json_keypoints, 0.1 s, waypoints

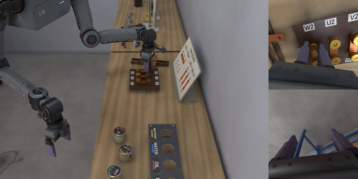R 250 -290 833, 0 0 -100, 0 100 0, 94. L 362 408 855, 0 0 -100, 2 -100 0, 27. Base. Camera 927 -953 1775, -35 73 -59, 90 43 -1
{"right": {"points": [250.0, -290.3, 953.4, 250.1, -347.4, 833.4, 250.0, -233.4, 833.4]}, "left": {"points": [361.7, 407.8, 974.6, 362.1, 384.1, 854.6, 361.0, 431.2, 854.6]}, "base": [0.0, 0.0, 0.000]}

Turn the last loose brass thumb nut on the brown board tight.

{"right": {"points": [249.9, -289.9, 952.9, 249.9, -346.9, 832.9, 249.9, -232.9, 832.9]}, "left": {"points": [362.1, 407.7, 975.0, 362.5, 379.1, 855.0, 361.2, 436.0, 855.0]}, "base": [0.0, 0.1, 0.000]}
